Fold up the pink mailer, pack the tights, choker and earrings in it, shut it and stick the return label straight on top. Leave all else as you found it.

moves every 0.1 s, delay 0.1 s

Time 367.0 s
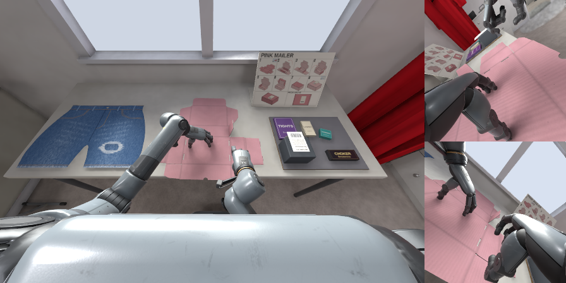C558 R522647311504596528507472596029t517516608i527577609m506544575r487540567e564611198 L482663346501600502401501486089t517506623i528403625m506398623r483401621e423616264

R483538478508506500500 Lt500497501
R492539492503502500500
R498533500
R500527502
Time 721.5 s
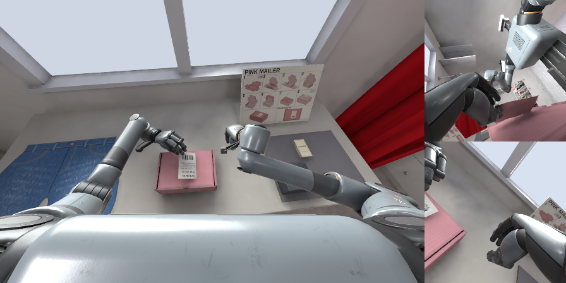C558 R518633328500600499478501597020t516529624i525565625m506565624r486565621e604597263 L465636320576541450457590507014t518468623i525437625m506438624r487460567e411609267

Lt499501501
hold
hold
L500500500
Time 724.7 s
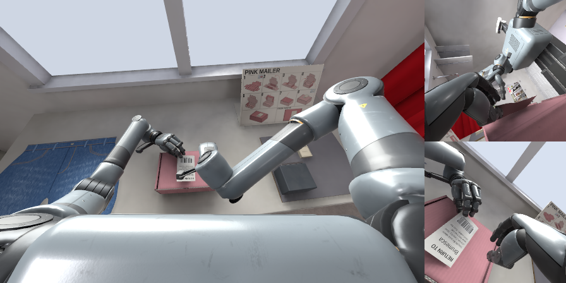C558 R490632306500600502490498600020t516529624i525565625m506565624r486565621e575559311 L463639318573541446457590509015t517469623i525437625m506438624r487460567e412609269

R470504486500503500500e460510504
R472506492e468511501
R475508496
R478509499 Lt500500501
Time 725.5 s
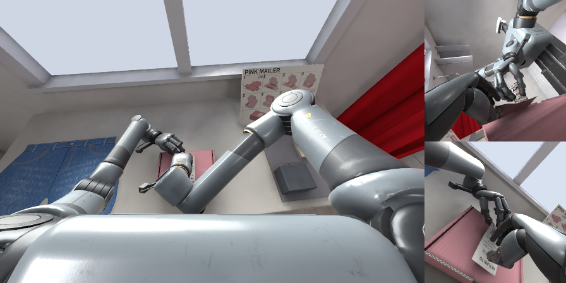C558 R468637299500600503495497600020t516529624i525565625m506565624r486565621e549568312 L463639318573541446457590509015t517469624i525437625m506438624r487460567e412609269

R501500500
hold
R500501500
R500504500 Lt500500499
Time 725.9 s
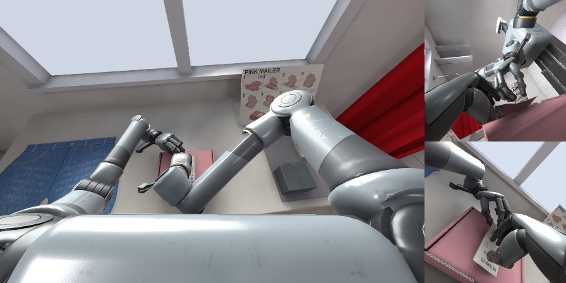C558 R468637299500600503495497600020t516529624i525565625m506565624r486565621e549568312 L463639318573541446457590509015t517469624i525437625m506438624r487460567e411609269

R500505500
R500505500
R500506500
R500506500
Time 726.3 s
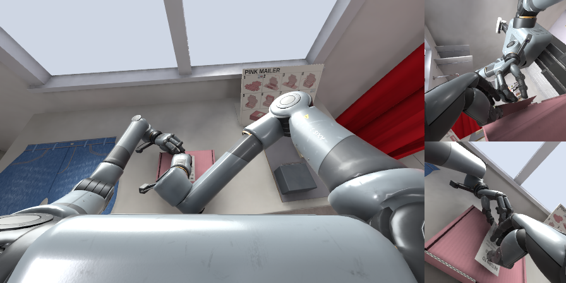C558 R468639299500600503495497600020t516529624i525565625m506565624r486565621e549569312 L463639318573541446457590509015t517469623i525437625m506438624r487460567e411609269

R500505499
R501505499e498499500
R501506500
R500506501
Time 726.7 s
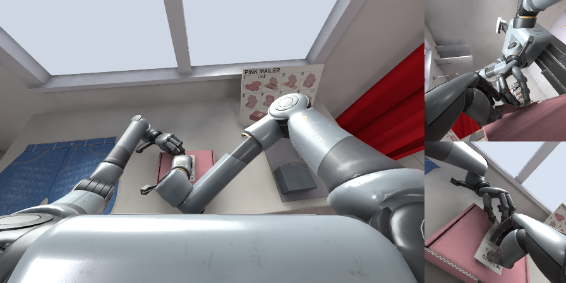C558 R468642299500600502495498600020t516529624i525565625m506565624r486565621e548569311 L463639318573541446457590509015t517469623i525437625m506438624r487460567e411609269

R500506500 Lt500500501
R500505500
R500505500
R500506500i500501500 Lt500498500
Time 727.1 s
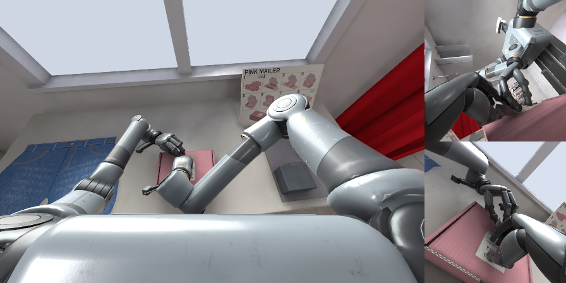C558 R468644299500600503495497600020t516529624i525565625m506565624r486565621e548570311 L463639318573541446457590509016t517470624i525437625m506438624r487460567e412609269

R500500500
Lt500498499
hold
hold
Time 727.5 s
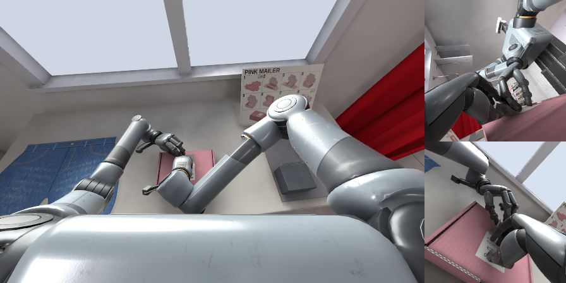C558 R468644299500600503495497600021t516528624i525565624m506565624r486565621e548571311 L463639318573541446457590509015t517469624i525437625m506438624r487460567e412609269

hold
hold
Lt500498499
R500503500 L500500500
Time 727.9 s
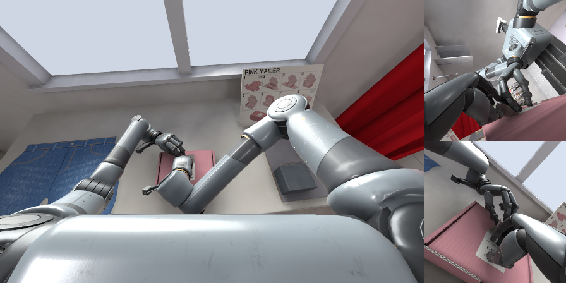C558 R468644299500600503495497600021t516528624i525566624m506565624r486565621e548571311 L463639318573541446457590509015t517469624i525437625m506438624r487460567e412609269

R501506499
R501508499 Lt499498500
R501509500
R501510500t501499500
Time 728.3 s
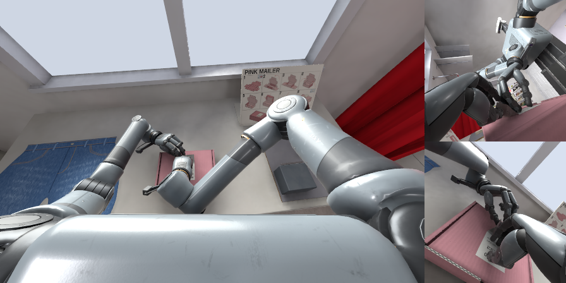C558 R467644300499600503495497600020t516529623i525566624m506565624r486565621e548571311 L463639318573541446457590509014t517469623i525437625m506438624r487460567e411609269

R501511500
Ri500499501
Rt501499501m500501501 Lt500499500
Rt501503500i500499500m500499500
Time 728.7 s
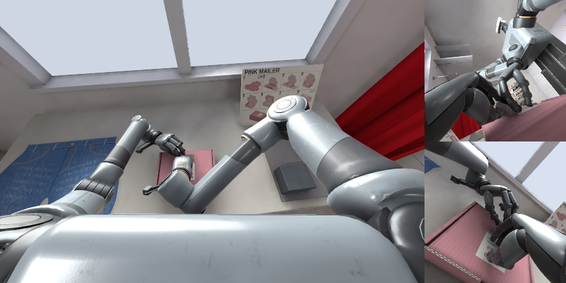C558 R467644300499600503495496600021t516528623i525565625m506565624r486565621e548571311 L463639318573541446457590509014t517468624i525437625m506438624r487460567e411609270

Rt501508499i500497499m500498500
Rt501509498i500496499m500498499 Lt500500499
Rt501506499i500497500
Rt501503500i500499500m500501500
